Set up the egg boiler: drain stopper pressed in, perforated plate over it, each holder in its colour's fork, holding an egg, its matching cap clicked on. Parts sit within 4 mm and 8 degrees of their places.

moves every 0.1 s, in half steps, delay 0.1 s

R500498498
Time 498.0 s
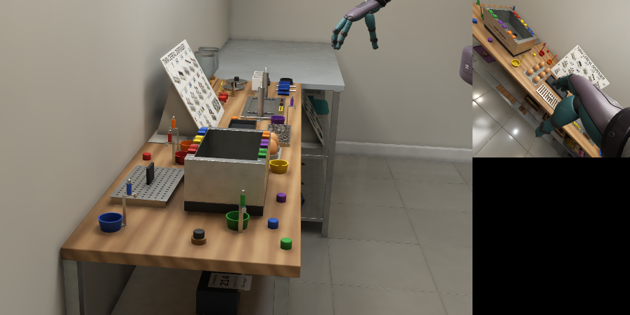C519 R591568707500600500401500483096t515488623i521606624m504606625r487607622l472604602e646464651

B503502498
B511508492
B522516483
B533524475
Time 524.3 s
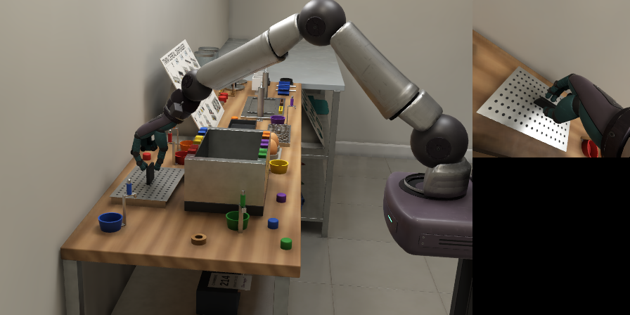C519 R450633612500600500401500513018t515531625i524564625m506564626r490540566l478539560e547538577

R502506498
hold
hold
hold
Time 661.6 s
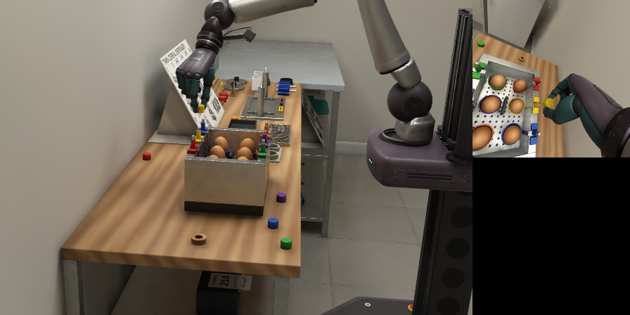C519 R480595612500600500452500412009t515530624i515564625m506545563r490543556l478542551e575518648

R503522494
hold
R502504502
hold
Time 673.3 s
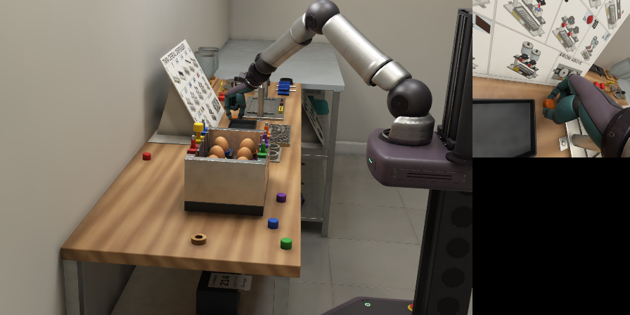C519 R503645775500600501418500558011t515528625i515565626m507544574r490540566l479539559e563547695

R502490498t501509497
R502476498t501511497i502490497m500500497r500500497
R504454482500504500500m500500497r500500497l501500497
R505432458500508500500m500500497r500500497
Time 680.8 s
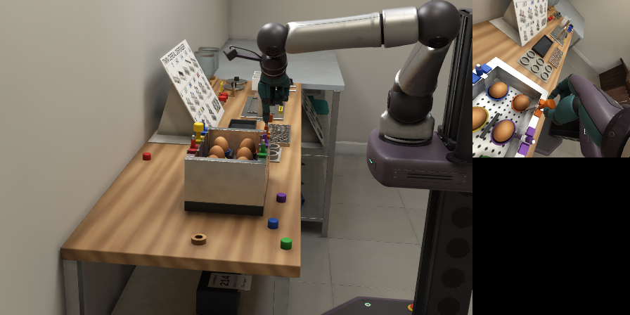C519 R522602625501600500511500599009t515530624i515562625m507545563r490542556l478541551e608537581

R500498500m500500503r500500502l500499502
R500498500m499499503r500499503l501499503
R500500500m499499503
R500504500
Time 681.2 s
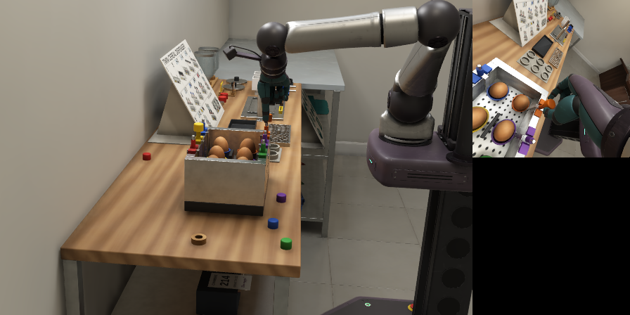C519 R522602625501600500511500599009t515529624i516563626m506544566r490542559l479540553e608537581

R502510502
R502510502
hold
hold
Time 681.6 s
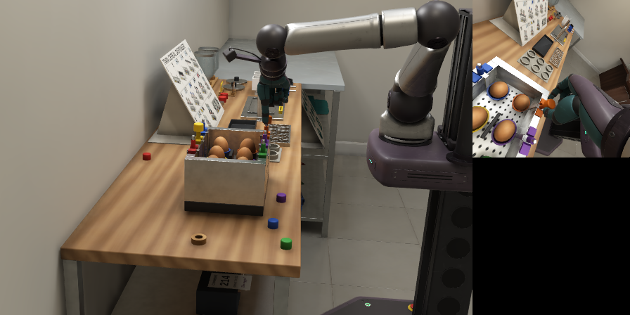C519 R522603625501600500511500599009t515529624i516563626m506543567r490541559l479540554e607537581

hold
hold
R502502502t500502500i500497500
R502506502t499500500i500499500
Rt500498500i500502500
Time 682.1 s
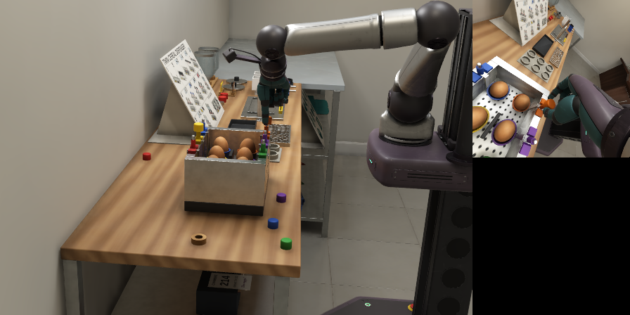C519 R522604625501600500511500599010t515529624i516563626m506543567r490541559l479540554e607538580

R502500500t500496500i500504500
R502482500
R503468504t500499500i500503500m500500501r500500501l500500501
R506466517m500499503r500500502
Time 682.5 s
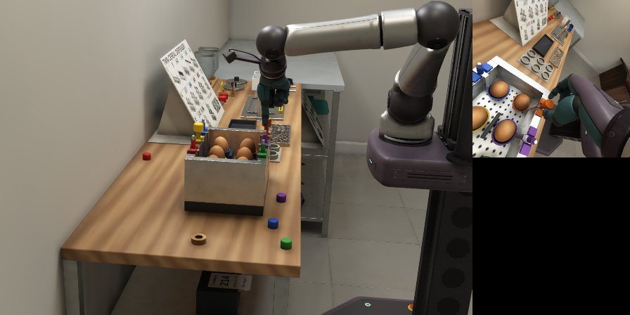C519 R522603625501600500511500599015t515525624i516567626m506544567r490541560l479540554e607538580

R509474529m500500505l500500503
R510484535500500502500i499501499m500500505r500500502l500500503
R510494533m500500502r500500502l500500502
R507506523m500500502r500500502l500500502
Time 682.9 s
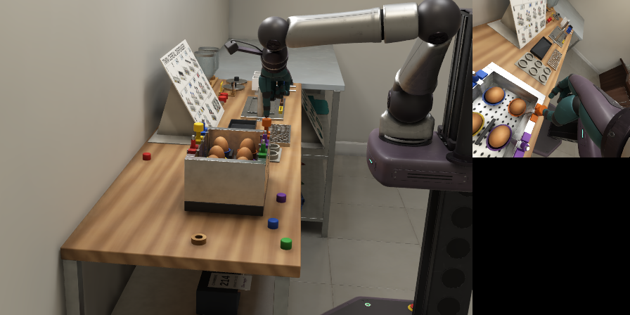C519 R523599629500600500511500599015t515526624i515568625m506543572r490541562l478540557e608535582

R505518513r500500502
R503528506r500500502
R502532504m500501501l500499501
R503534504t500499500r500499501
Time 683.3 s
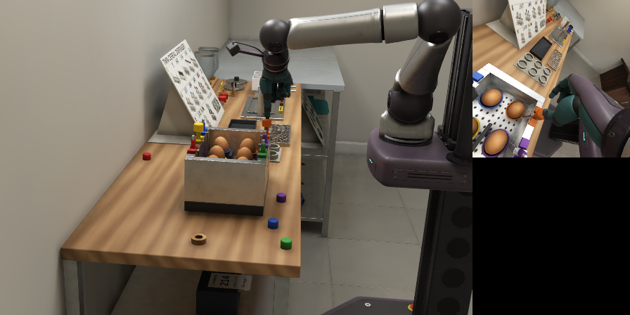C519 R523601631500600500510500599015t515526624i515569625m506543574r490541565l478540559e608535583

R503536504r500499501
R504536502
R502536502l501500500
Rt501501502
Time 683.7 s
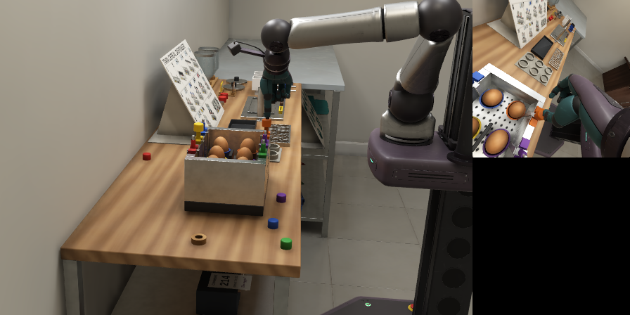C519 R523602631498600497510503599016t515525623i515569625m506544574r490540566l478539559e608534583

hold
hold
Rt501501502
hold
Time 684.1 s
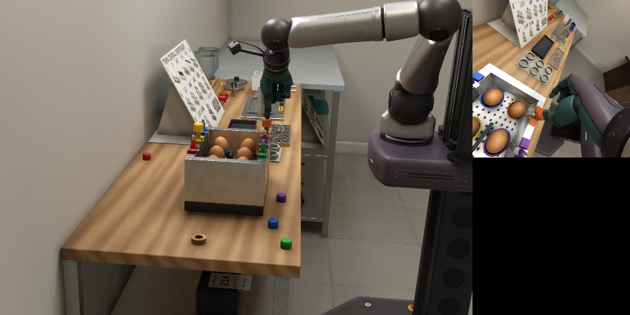C519 R523601632498600496510504599016t514525624i515569625m506544574r490540566l479539559e608534584

Re493508493
Rt502501502e494486515
Re491466539
Re490456553
Rt502502501e485456559
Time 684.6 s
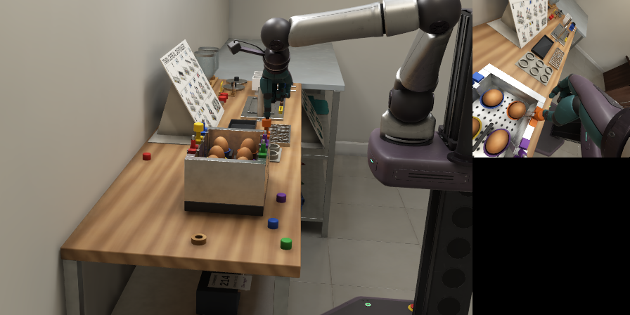C519 R523601632498600496510504599017t514524625i515569625m506544574r490540566l479539559e608527591

Rt503502501e481460558
Re479466558
Rt503502500e475472555
Re474478551
